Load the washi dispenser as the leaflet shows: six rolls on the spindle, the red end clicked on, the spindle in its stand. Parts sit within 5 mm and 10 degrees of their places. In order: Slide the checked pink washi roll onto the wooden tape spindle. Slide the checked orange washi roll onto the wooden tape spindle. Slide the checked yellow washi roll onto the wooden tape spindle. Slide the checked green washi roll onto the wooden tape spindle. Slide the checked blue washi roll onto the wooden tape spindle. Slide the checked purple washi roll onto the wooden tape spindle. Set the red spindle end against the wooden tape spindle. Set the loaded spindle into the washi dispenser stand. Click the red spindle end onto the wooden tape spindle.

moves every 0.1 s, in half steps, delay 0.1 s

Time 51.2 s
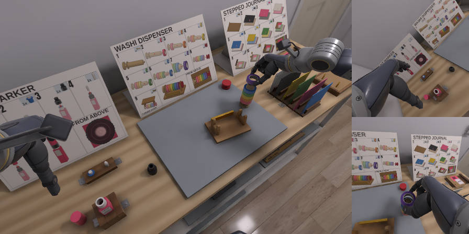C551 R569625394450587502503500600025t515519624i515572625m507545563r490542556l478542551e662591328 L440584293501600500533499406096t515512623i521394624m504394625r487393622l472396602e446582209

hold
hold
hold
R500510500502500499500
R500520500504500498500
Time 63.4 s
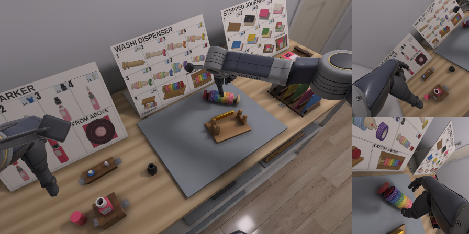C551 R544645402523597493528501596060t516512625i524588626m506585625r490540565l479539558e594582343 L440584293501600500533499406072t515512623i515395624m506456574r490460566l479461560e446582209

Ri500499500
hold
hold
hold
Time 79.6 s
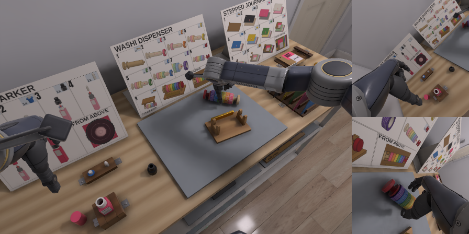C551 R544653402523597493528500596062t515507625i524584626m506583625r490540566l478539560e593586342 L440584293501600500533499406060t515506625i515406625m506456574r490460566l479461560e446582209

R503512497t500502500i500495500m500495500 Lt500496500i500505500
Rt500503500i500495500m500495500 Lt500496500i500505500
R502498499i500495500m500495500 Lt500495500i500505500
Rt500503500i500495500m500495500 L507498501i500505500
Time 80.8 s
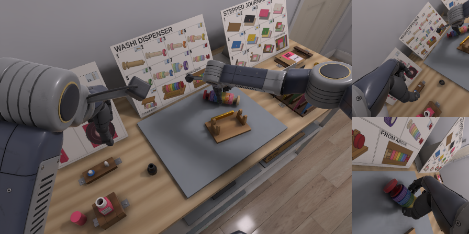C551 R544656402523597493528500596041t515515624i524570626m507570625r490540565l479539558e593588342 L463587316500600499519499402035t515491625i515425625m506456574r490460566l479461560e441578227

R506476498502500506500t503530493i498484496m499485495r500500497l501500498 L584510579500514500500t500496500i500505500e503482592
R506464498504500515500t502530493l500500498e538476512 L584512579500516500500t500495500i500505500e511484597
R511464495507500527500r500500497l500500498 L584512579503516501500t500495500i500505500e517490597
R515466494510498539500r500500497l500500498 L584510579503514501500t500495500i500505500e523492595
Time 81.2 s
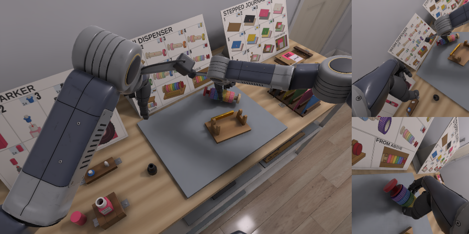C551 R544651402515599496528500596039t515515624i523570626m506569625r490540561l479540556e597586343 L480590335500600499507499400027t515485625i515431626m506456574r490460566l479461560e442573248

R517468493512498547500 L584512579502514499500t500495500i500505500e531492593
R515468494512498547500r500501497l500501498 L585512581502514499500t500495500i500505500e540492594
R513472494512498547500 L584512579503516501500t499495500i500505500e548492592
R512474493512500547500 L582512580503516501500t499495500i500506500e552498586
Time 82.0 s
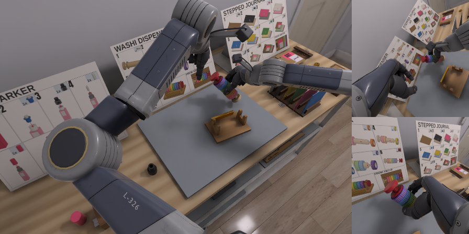C551 R547640401449585513525501597039t515515624i523570626m506569625r490542557l478541551e638590341 L517596372500600499485499401008t515473625i516444626m506456574r490460566l479461560e462570288

R510504493512498543500 L579514579503514501500t500494500
R510504493512500543500e540574450 L576516576503514501500t500494500i500503499e592502557
R510506493512500543500 L569524564502512499500t500494500e585500546
R508506492512498543500 L561530552502508499500t500494499e578508536
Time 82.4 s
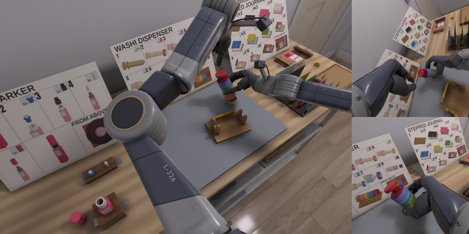C551 R548640400424562518524501597039t515515624i523570626m506569625r490542556l478541551e650606331 L534600389500600499474499403000t515466625i517451625m506456574r490460566l479461560e481571302

R506506493511498541500 L549536538t500494500
R506506493511500541500 L540538528502502499500t500493500
R504506494511500537500 L530536520502502499500
R502504495508500529500 L524532511t500497499
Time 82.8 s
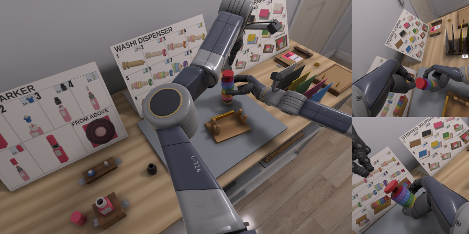C551 R549641399408534521523500597039t515515624i523570626m506569625r490542556l478541551e652626317 L546608398500600499471499404000t515462626i517451625m506456574r490460566l479461560e495573308

R500502496504500515500 L513518505
hold
hold
Li500499500
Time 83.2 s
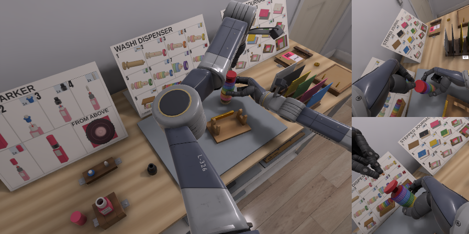C551 R550641399405524522523500597039t515515624i523569626m506569625r490542556l478541551e649634309 L548611400500600500471499404000t515462625i517451625m506456574r490460566l479461560e499575310

Lt501497499
hold
Li500499500
Lt500496499l500500499
Lt500495499i500499500m500500499r500500499
hold
L498498494
R496496495 L497496493t500497499
hold
Li499498501m500500501
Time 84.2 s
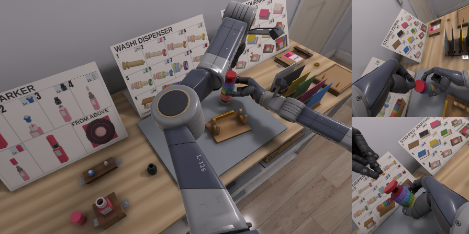C551 R549641399406524522523500597039t515515624i523570626m506569625r490542556l478541551e649634309 L548611399500600500471500404000t515462625i517451625m506456573r490460565l479461559e499575309

Li500499501
hold
Lt501493498i501505499m500500498r500500499l500500499
R499502498 L498504496t502484494i502515494m500500497r500499498l500499498
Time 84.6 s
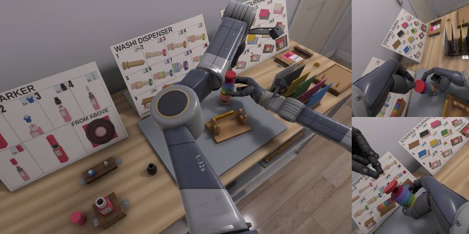C551 R549641399406524522523500597039t515515624i523569626m506569625r490542556l478541551e649634309 L548611399500600500471500404000t515462625i517449625m506456574r490460565l479461559e499575309

R499506498 L497514497t502480492i503519492m500500497r500500497l501500497
R498510496 L497522497t501496499i501502500m500500497r500500497l501499497
R498512496 L497526497t501498499i500498500m500500497r500500497
R499508498 L496526495t501499499m500500499r499499499l500499500
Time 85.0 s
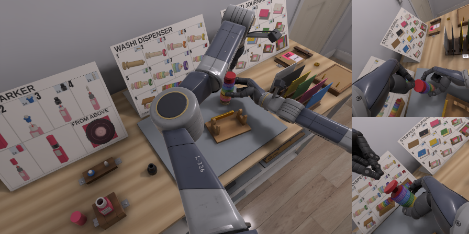C551 R549643399406524522523500597039t515515624i523569626m506569625r490542556l478541551e648635309 L548614399500600500471500404000t514461625i517452625m506456571r491460563l479461556e498577309

L496526495i500499500m500500501r500500502l500501502
L498518496t501496499i500499500m500500502l500501502
L498508496t501495499i501500500r500500501
Lm500501500l500500499
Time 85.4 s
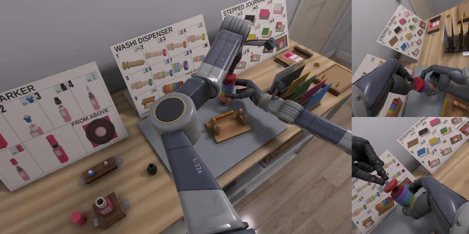C551 R549644399406524522523500597039t515515624i523569626m506569625r490542556l478541551e648635308 L547620399500600500471500404000t514463624i518451625m506456571r490460563l479461557e497580309

Lm500500499
Lt501496499i500499500l500499500
Li499499500m500500501l500500501
Lm500500501
hold
Li500499500
hold
Lt500497499
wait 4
Lt501496498
Ll501500500
Ll501500499
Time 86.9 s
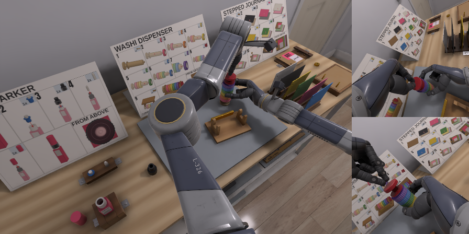C551 R549644399406524522523500597039t515515624i523569626m506569625r490542556l478541551e648635308 L547620399500600500471500404000t514463624i518452625m506456571r490459563l478461557e497580309

Rt503530493i498484495r500501500 L499504498t501495499i501500500m500500498r500500499
L499510498r500500498l500499498
L501512497i500499500m500500498
L501510497
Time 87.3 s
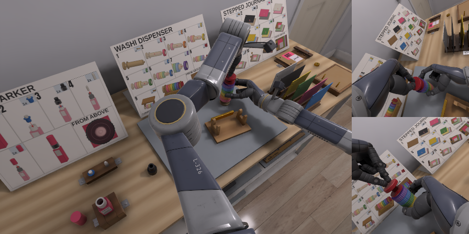C551 R549644399406524522523500597039t515515624i523569625m506569625r490543556l478541551e648635308 L547622399500600500471500404000t514463624i519452625m506456569r490459562l479460556e497581309

L501514497t501491497i500503498
R498500496 L499518498t502481492i502513493m500500499r500499499
L500522500t504472487i505521487m500500497r500499498l500500498
L500524500t504473487r500500497
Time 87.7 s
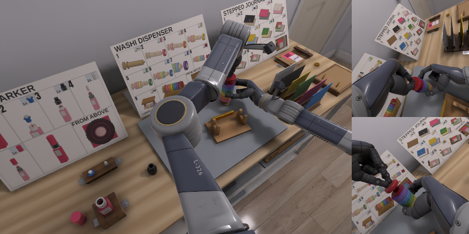C551 R549644399406524522523500597039t515515624i523570625m506570625r490543556l478541551e648635308 L548622399500600500471500404000t513461623i517453624m506456568r490459561l479460555e497582309

Lt505475487i506520488m500500497r500499497l500499498
Lt505477488i506519489m500500497l500499498
L496514502i506518489m500499498r500499498
L496504500t506476489i506519489m500499498r499499498l500499498e497494499
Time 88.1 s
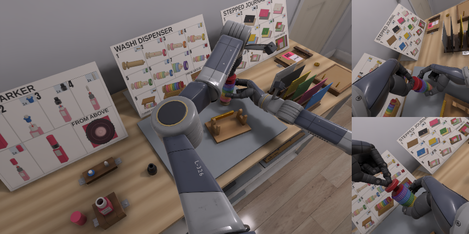C551 R549644399406524523523500597039t515516624i523571625m506570625r490543556l478541551e648635309 L548623399500600500471500404000t511460622i517453623m506456565r490458558l478459553e498582309

L497494499i505519489
L497484499t506475489i505520489
L500484496t504502503i500494503m500501511r500503510l501503509
Ll501503509
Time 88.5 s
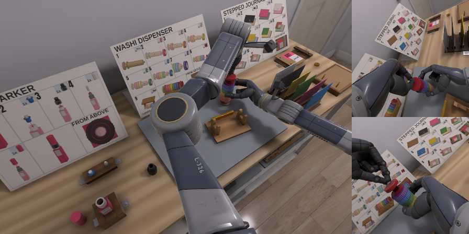C551 R549644399406524522523500597039t515516624i523570625m506570625r490543556l478541551e648635308 L548621400500600499471499404000t510458621i517452624m506455563r490457556l478458551e498580309

Lt504501502i500497501
Lt503496499i501504498
Lt503485494i502516493m500500498r500499498l500500498
Lt504476489i504525488m500500497r500500497l501500497
L498498496t503484493i503517493m500500497l501499497
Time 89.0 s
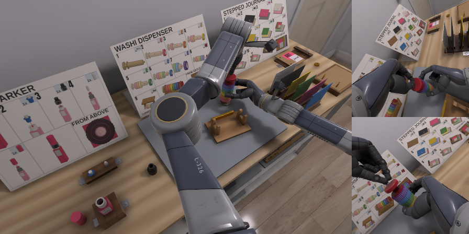C551 R549644399406524522523500597039t515516624i523570625m506570625r490543556l478541551e648635308 L548621400500600500471500404000t514459624i517449625m506456574r490460565l478461559e498580309

Lt503493497i502507497m500500497r500500497l501499497
Lt503500500i501500500m500500497r500500497
Lt502500499m500500497l500500498
Lm500500497r500499498l500499498
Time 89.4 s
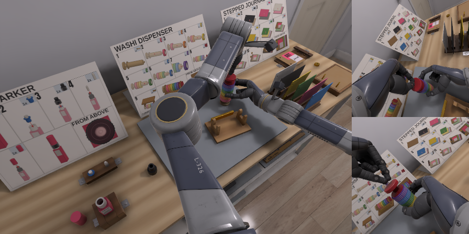C551 R549644399406524522523500597039t515516624i523570625m506570625r490543556l478541551e648635308 L548621400500600500471500404000t513459623i518450625m506456569r490460561l479460555e498580309

hold
Lm500500499l501500500
Lm500500501r500499500l500501501
Lt501501500i500499500m500500502r500500501l501501501
Lt501512502i498486502m500500504r500500502l500500502
Lt501524502i498473502m500500506r500500504l500500503
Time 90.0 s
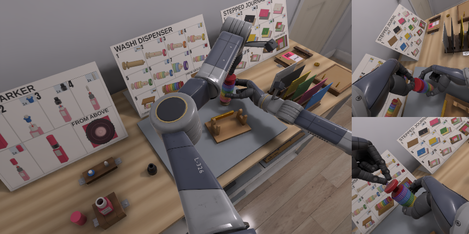C551 R549644399406524522523500597039t515516624i523570625m506570625r490543556l478541551e648635308 L548621400500600500471500404000t514462623i518448625m507456568r490459560l479460555e498580309

Lt501526501i498471500m500500506r500500504l500500503
Lm500500503
Lm500500501r500500502l500500502
Lt500502500
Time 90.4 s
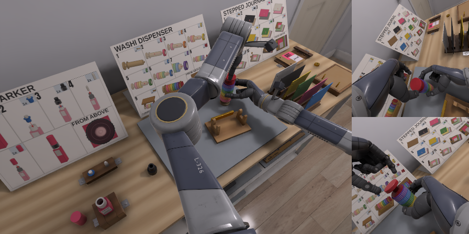C551 R549644399406524522523500597039t515516624i523570625m506570625r490543556l478541551e648635308 L548621400500600500471500404036t515488624i515418626m507456574r490459564l479460558e498580309

Lr500501501
Rt501529493i498483495m500485494 Lr500501501l500501501
Lt500499500i499501500
Li500501500l501501500
hold
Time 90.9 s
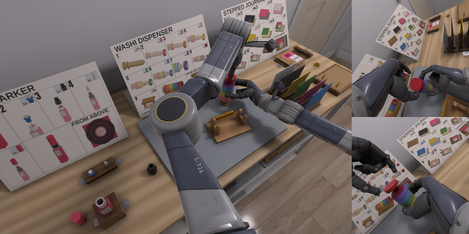C551 R549644399406524522523500597039t515516624i523570625m506570625r490543556l478541551e648635308 L548621400500600500471500404037t515489625i515417626m507456574r490460566l478461559e498580309

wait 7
L499496498
hold
L498498496
L498502494
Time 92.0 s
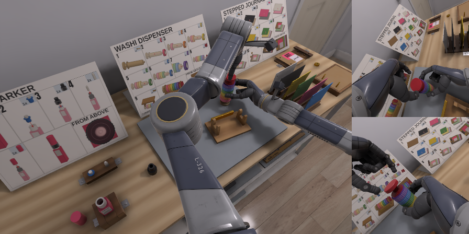C551 R549644399406524522523500597039t515516624i523570625m506570625r490543556l478541551e648635308 L548620400500600500471500404036t515488624i515418626m507456574r490460566l479461559e498580309

L499508492
L498512490
L497514493
L498514494
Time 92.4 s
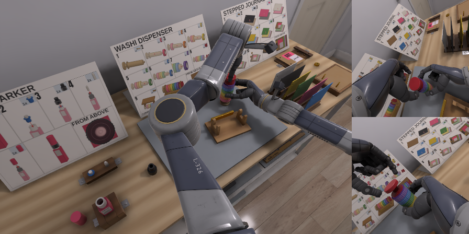C551 R549644399406524522523500597039t515516624i523570625m506570625r490543556l478541551e648635308 L548622399500600500471500404036t515488624i515418626m507456574r490460566l479461559e497581309

L498516494
L498512496
L498506496
hold
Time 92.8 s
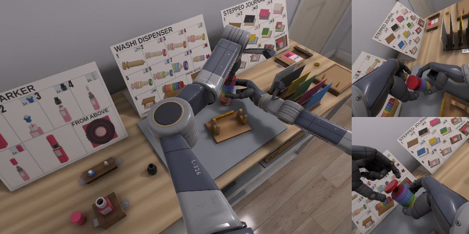C551 R549644399406524522523500597039t514516624i523570625m506570625r490543556l478541551e648635308 L548626399500600500471500404036t515488624i515418626m507456574r490460566l479461559e496583309

hold
hold
L498496496t500496500i500504500
L501494497
Lt500496500i500505500
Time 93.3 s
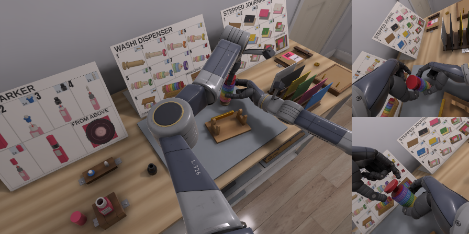C551 R549644399406524522523500597039t514516624i523570625m506570625r490543556l478541551e648635308 L548626398500600500471500404034t515487625i515420626m507456574r490460566l479461559e496583309

L498500496t500496500i500505500
Lt500496500i500506500
Lt500496500i500506500
Lt500496500i500506500
